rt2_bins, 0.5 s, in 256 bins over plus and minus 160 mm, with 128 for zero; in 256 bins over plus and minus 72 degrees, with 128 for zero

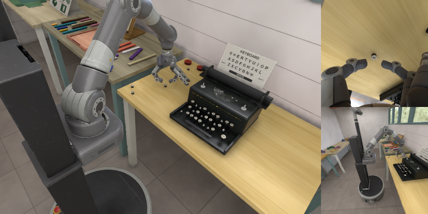R 623 161 35, -7 -13 -99, 67 -74 5, 35, tips 0 -31 158, 30 124 157, 0 28 160, -30 125 157. Base. Camera -136 -575 784, 52 53 -67, 74 -67 5

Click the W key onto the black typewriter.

0 129 127 117 128 128 128 217 128 134 128 128 128 128 128 124 128 128 128 128 128 128 128
